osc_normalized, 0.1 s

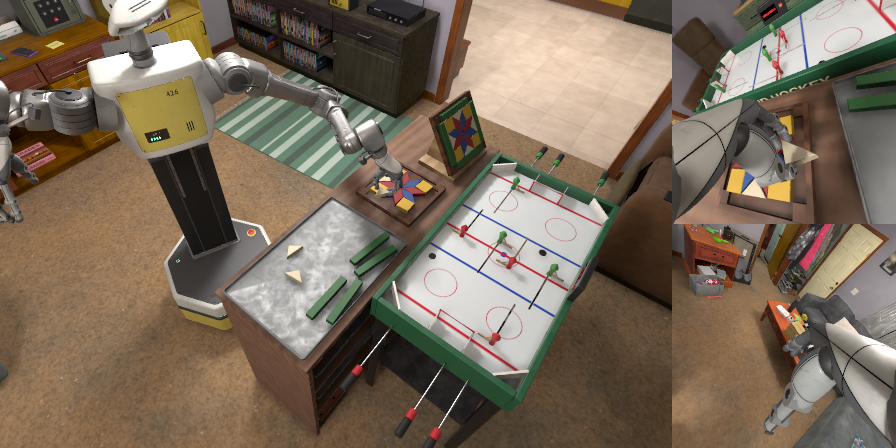R 376 -367 437, 0 0 -100, 91 -42 0, 104, tips 9 -10 133, 25 112 135, 7 113 135, -11 113 131. L 474 606 94, -11 -13 -98, -66 -73 17, 32, tips 15 -26 134, 26 -75 135, 6 -72 135, -11 -45 62. Base. Camera 1293 -21 1129, -56 30 -77, 46 89 0

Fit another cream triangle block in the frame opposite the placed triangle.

[0.000, 0.000, 0.000, 0.000, 0.000, 0.000, -1.00, 0.000, 0.000, 0.000, 0.000, 0.000, 0.000, 0.000, 0.000, 0.000, 0.000, 0.000, 0.000, 0.046, 0.127, -0.011, 0.031, -0.030, 0.111, 0.68, 0.000, 0.000, 0.000, 0.000, 0.000, 0.000, 0.000, 0.000, 0.000, 0.000, 0.000, 0.000, 0.000, 0.000, 0.000]
